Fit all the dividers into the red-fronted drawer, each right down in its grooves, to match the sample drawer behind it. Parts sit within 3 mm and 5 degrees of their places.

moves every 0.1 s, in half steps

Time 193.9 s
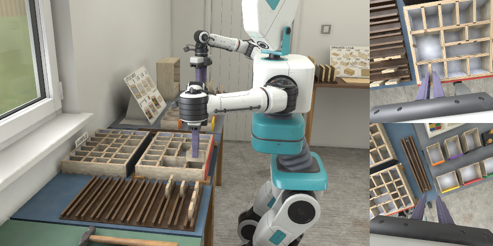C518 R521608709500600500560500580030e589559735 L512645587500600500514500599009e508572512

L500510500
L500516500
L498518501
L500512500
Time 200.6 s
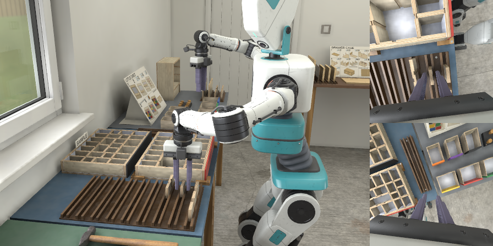C518 R521608709500600500560500580030e589559736 L500659547500600500599500485030e532576481

hold
hold
hold
hold
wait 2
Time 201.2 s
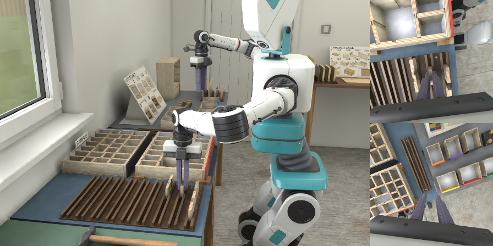C518 R521608709500600500560500580030e589559736 L500659547500600500599500485009e532576481

L500478500
L498454501
L499432506500496500500
Re502500499 L502422512500492500500e495470504
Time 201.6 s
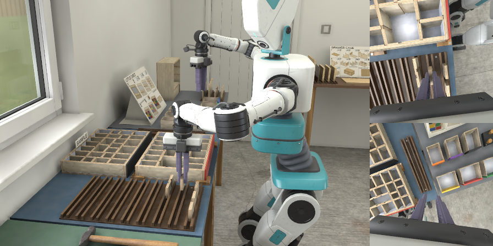C518 R521608709500600500560500580030e589559736 L500650547500600500599500486009e532573480

L502444532499484498500e477476519
Re497506500 L503476552499474498500e457486536
L503496564500466500500
L504500569500464500500
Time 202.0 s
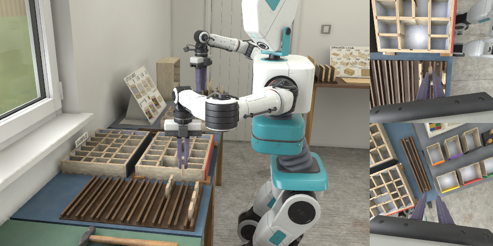C518 R521608709500600500560500580030e589560735 L500642557500600499600500505009e525569487

L504500569502464499500
L502500570503464500500
L502500570501464502500
L502500567501464502500
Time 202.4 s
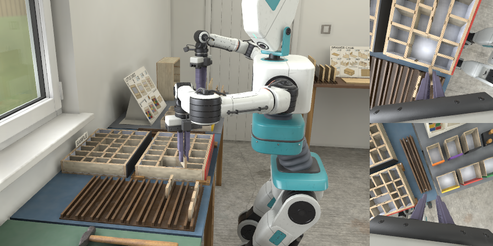C518 R521607709500600500560500580030e589559735 L501642573500600499595500533009e515569500

L502500567500464500500
L504500569500464500500e470492562
L504500569501464502500
L502500570501464502500
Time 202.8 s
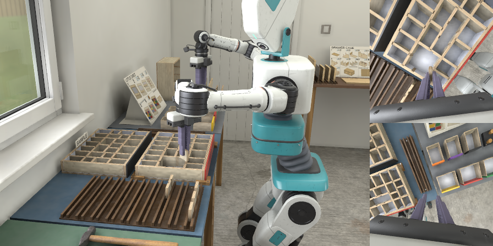C518 R521608709500600500560500580030e589560735 L501642588500600499582500558009e508568514

L502498570503464500500
L502500567502464499500
L502500567500464500500
L504500569501464502500
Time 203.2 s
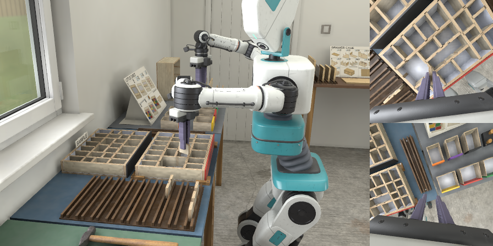C518 R521607709500600500560500580030e589560735 L501642603501600499562500578009e504569529

L504500569501464502500
L502500567501464502500
L502500567501464502500
L502500567501464502500
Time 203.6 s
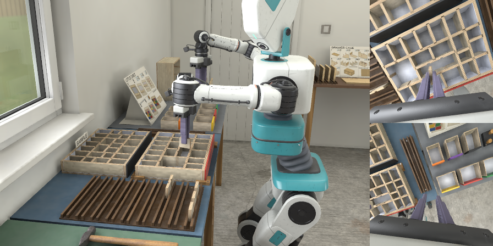C518 R521608709500600500560500580030e589560735 L502642619500600499538501592009e503569544

L503506564501466502500
L502510557503470500500
L501512537502482499500
L500510516500492500500
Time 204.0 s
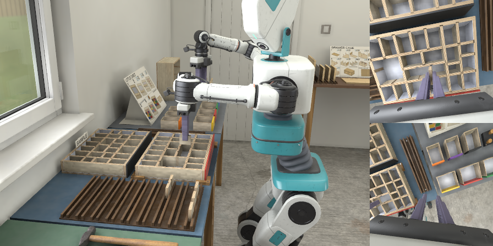C518 R521608709500600500560500580030e589560735 L502644630501600500518500598009e504570556

hold
L500502500
hold
hold
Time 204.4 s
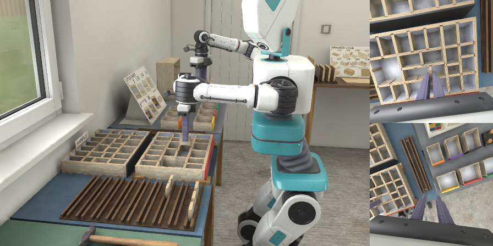C518 R521608709500600500560500580030e589560735 L502645631500600500516500599009e504571556

L500504500
L500510500
L500516500
L500518500
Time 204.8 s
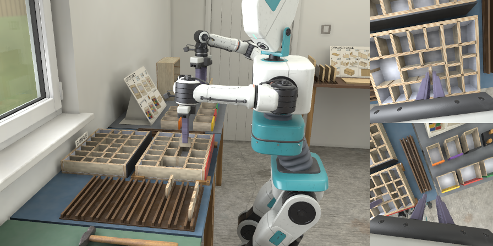C518 R521608709500600500560500580030e589560735 L502647631500600500516500599009e504572557

L500512500
hold
hold
L500520500
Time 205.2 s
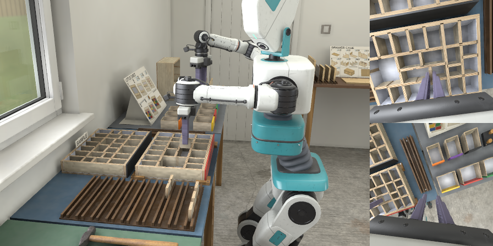C518 R521608709500600500560500580030e589560735 L502649631500600500516500599009e504573557

L500540500
L500546500
L500540500
L501524502
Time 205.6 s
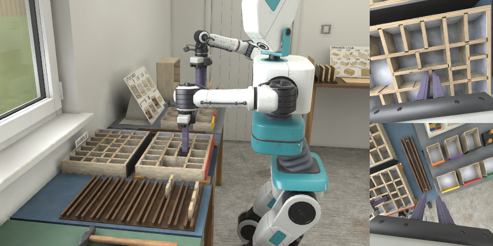C518 R521608709500600500560500580030e589560735 L502658631501600500516500599009e504577557

L500508500
hold
hold
L500502500500500500521
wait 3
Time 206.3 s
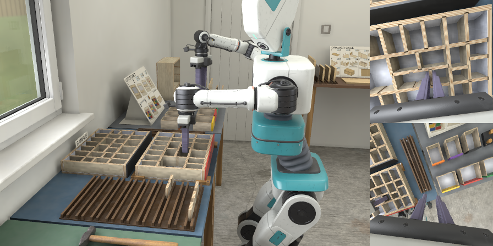C518 R521608709500600500560500580030e589560735 L502658631500600500516500599013e504578557

hold
hold
hold
hold
L500478500
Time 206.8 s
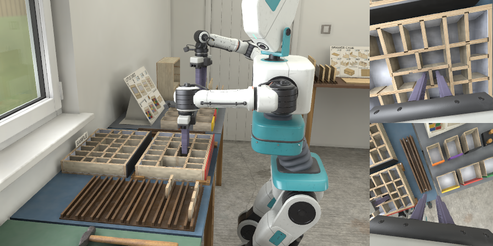C518 R521608709500600500560500580030e589560735 L502658631500600500516500599030e504578557

L500458497500502500500
L502450483500508500500
L502456468500516500500
L503474446500526500500
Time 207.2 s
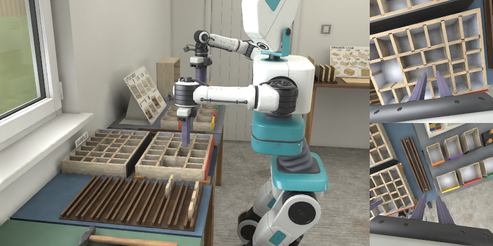C518 R521608709500600500560500580030e589560735 L503648626500600500525500597030e503573553

L508492433500534500500
L508498427500538500500
L507500425499540498500e500490429
L507500425499538498500
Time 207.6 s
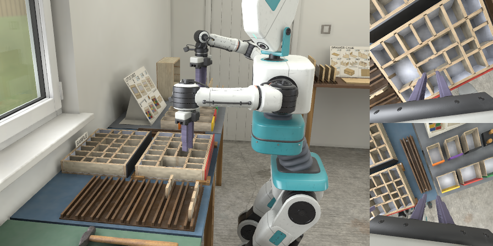C518 R521607709500600500560500580030e589560735 L504647612500600501549500587030e503571537

L508502427499538498500
L508502427497538500500
L508500427497538500500
L508500427499538498500
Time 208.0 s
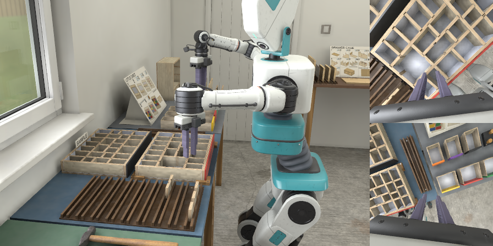C518 R521608709500600500560500580030e589560735 L506648595500600500573500569030e505570521

L507500425500538500500
L507500425500538500500
L508500427499536498500
L507500428497536500500
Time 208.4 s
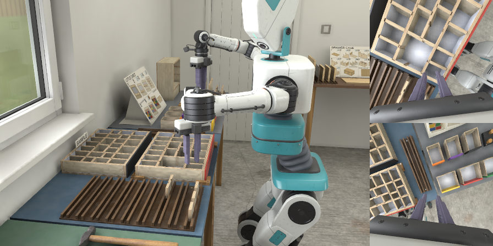C518 R521608709500600500560500580030e589560735 L509648577500600501591500542030e512570504

L506500427497538500500
L507500425499538498500e546494435
L510500426499538498500
L508500427500538500500
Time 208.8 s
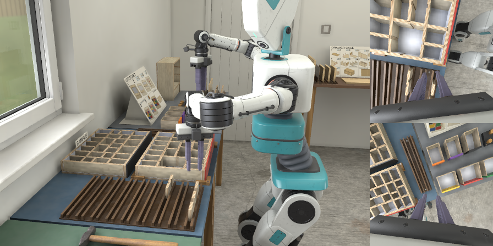C518 R521607709500600500560500580030e589559735 L510647562500600500599500517030e523570489

L508502427500538500500
L506506431497536500500
L506512437497532500500
L505514458499522498500
